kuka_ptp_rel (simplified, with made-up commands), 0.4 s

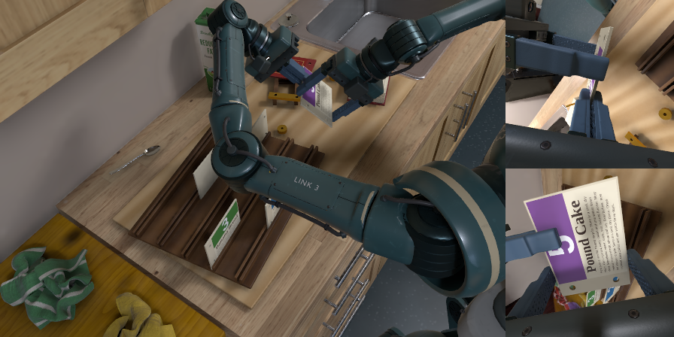R joints 101 9 -94 99 -108 48 -49, 455 167 197, 36 61 -70, -36 -60 -71, 89. L joints 84 36 -66 64 123 -106 7, 508 169 217, -36 -60 -71, 37 61 -70, 2. Torso joints 439. Base. Camera -187 559 878, 61 -22 -76, -43 -90 -8

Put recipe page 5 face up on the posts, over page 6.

R: GRIP(83.2)
L: PTP_REL {A1 -0.09, A2 0.30, A3 0.07, A4 0.55, A5 -0.07, A6 0.43, A7 0.48}
L: GRIP(14.1)
